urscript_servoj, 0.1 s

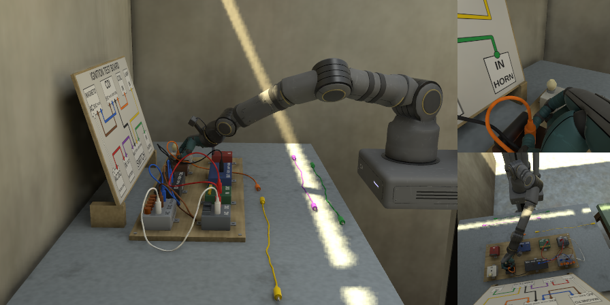R joints -26 73 -53 75 37 7 81, 699 -129 57, 67 11 -74, 17 -98 2, 3, tips 15 28 91, 16 48 93, 5 38 52. Torso joints 521. Base. Camera 536 1353 470, 1 -97 -26, -100 -1 1
servoj([-0.4618, 1.2750, -0.9246, 1.3060, 0.6472, 0.1300, 1.4172])
rq_move(246)
set_thumb([0.015, 0.028, 0.091])
set_index([0.016, 0.048, 0.093])
set_middle([0.005, 0.038, 0.052])
set_torso([0.521])
set_base([0.000, 0.000, 0.0000])

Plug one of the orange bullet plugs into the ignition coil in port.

servoj([-0.4688, 1.2758, -0.9251, 1.3148, 0.6490, 0.1236, 1.4196])
rq_move(245)
set_thumb([0.015, 0.027, 0.091])
set_index([0.016, 0.049, 0.093])
set_base([0.000, 0.000, 0.0001])
